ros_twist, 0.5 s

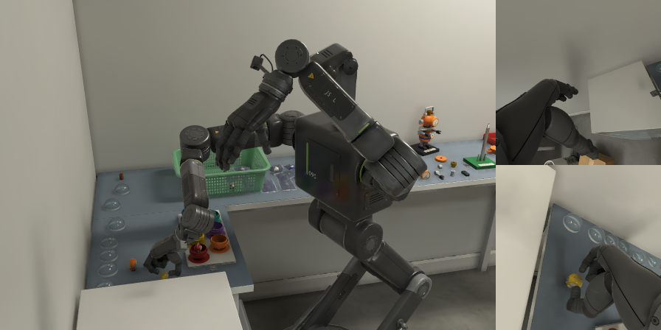R 557 -122 28, 0 -1 -100, 74 -67 1, 15, tips 17 25 106, 17 68 107, 7 44 74, -9 41 66, -21 39 59. L 484 200 516, 0 0 -100, -100 0 0, 96, tips 15 12 123, 21 -106 124, 4 -106 125, -13 -107 122, -28 -104 102. Base. Camera 1013 1034 952, -49 -76 -42, -84 54 0

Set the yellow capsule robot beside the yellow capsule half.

right_twist: {linear: {x: 0.001, y: 0.001, z: -0.010}, angular: {x: 0.00, y: 0.00, z: 0.00}}
right_gripper: {position: 0.009}
right_thumb: {thumb_x: 0.000, thumb_y: 0.010, thumb_z: 0.000}
right_index: {index_x: 0.000, index_y: -0.010, index_z: 0.000}
right_middle: {middle_x: 0.000, middle_y: 0.000, middle_z: 0.000}
right_ring: {ring_x: 0.000, ring_y: 0.000, ring_z: 0.000}
right_little: {little_x: 0.000, little_y: 0.000, little_z: 0.000}
left_twist: {linear: {x: 0.000, y: 0.000, z: 0.000}, angular: {x: 0.00, y: 0.00, z: 0.00}}
left_gripper: {position: 0.096}
left_thumb: {thumb_x: 0.000, thumb_y: 0.000, thumb_z: 0.000}
left_index: {index_x: 0.000, index_y: 0.000, index_z: 0.000}
left_middle: {middle_x: 0.000, middle_y: 0.000, middle_z: 0.000}
left_ring: {ring_x: 0.000, ring_y: 0.000, ring_z: 0.000}
left_little: {little_x: 0.000, little_y: 0.000, little_z: 0.000}
cmd_vel: {linear: {x: 0.000, y: 0.000}, angular: {z: 0.000}}
